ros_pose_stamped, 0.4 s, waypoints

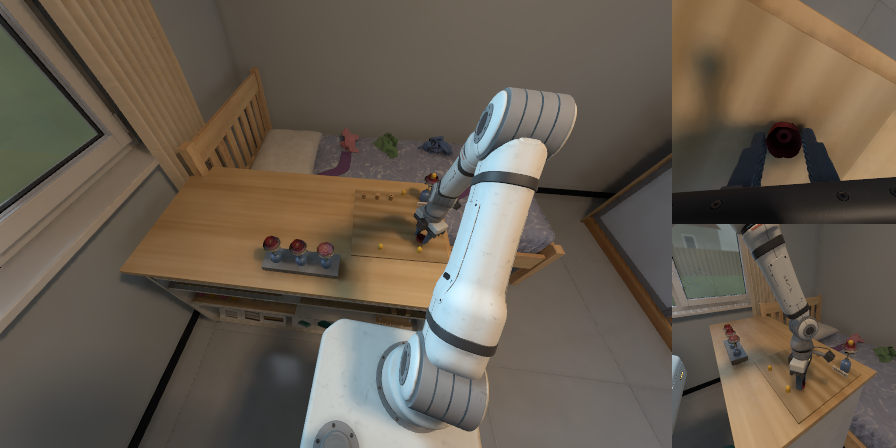R 544 -72 34, 0 0 -100, -81 -59 0, 35. Base. Camera -2 163 757, 60 11 -79, 17 -98 0
pose: {position: {x: 0.5438, y: -0.0724, z: 0.0339}, orientation: {x: 0.891, y: -0.454, z: 0.000, w: 0.001}}
gripper: {position: 0.0347}
base: {forward: 0.0000, left: 0.0000, turn_left: 0.000}

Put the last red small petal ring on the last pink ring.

pose: {position: {x: 0.5428, y: -0.0701, z: 0.0522}, orientation: {x: 0.893, y: -0.449, z: 0.000, w: 0.003}}
gripper: {position: 0.0000}
base: {forward: 0.0004, left: 0.0000, turn_left: 0.000}
